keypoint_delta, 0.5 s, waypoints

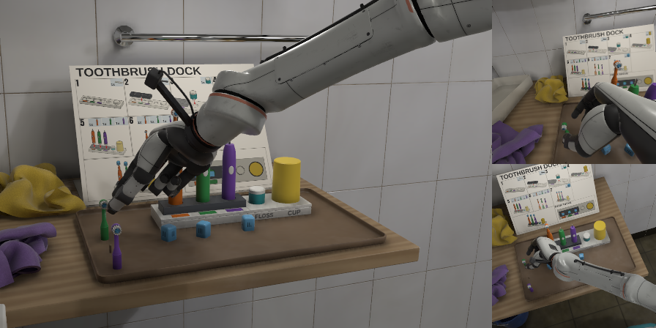R -204 310 930, -65 76 -8, -12 0 99, 23, tips 21 35 177, 21 98 178, 9 61 105, -14 57 94, -31 56 84. Camera 1190, 1 26 97, 100 -3 0

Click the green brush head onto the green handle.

R494516498t500500500i500499500m500500500r500499500l501500500
